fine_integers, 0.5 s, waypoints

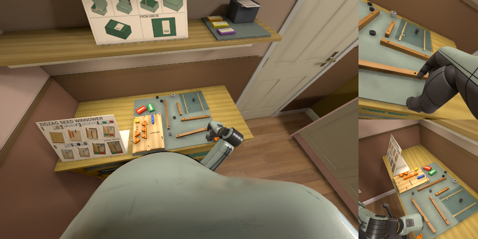R 363 -332 106, 6 15 -99, 91 -42 -1, 34, tips 20 20 149, 20 93 150, 8 52 89, -13 48 79. Base. Head -20 57. Camera 96 -24 830, 52 -19 -84, -34 -94 0
36316,-33161,10595,-25591,-16373,-1974,3376,1979,1979,14864,1963,9281,14985,780,5248,8928,-1341,4839,7950,0,0,0,-3502,9898

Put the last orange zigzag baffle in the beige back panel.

34167,-39940,6700,-27571,-13297,-2364,3410,1984,1962,14865,1951,9312,14979,777,5250,8940,-1339,4838,7960,-4,0,2,-3498,9898
